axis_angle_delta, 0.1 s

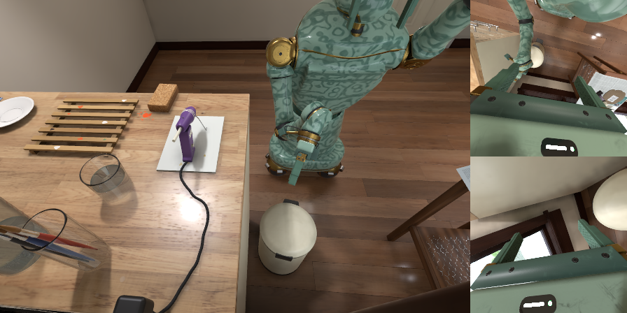R 643 -200 751, 72 -31 -62, -61 15 -78, 110. L 411 -34 1118, 0 0 -100, 0 100 0, 110. Camera 1052 -319 1381, -61 -9 -78, -8 100 -5

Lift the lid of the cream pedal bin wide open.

right position: -2.4 1.3 -4.7; rotation: -0.20 0.96 0.21 2.3
left position: 0.0 0.0 0.0; rotation: -0.02 -1.00 -0.01 0.1
